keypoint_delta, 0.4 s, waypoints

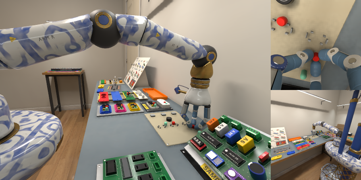R 229 245 422, 1 100 0, 100 -1 5, 11, tips 0 -13 147, 12 7 147, -12 6 147. Base. Camera 265, 0 26 97, 100 -2 0

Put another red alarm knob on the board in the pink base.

R500494500511499501490500500t500504498i494496497m506497497 B500500500
